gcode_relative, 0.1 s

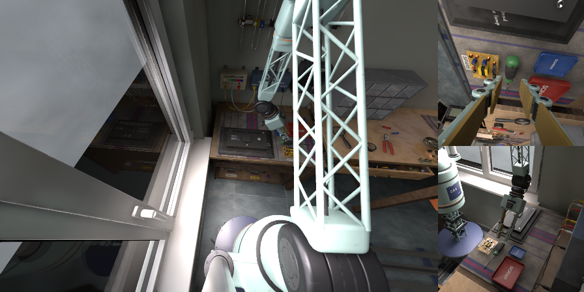R 676 -171 105, 1 -64 -77, 100 1 0, 40. Camera 50 216 882, 54 5 -84, 9 -100 0

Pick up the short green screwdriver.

G91 G1 X0.4 Y-3.5 Z-9.1
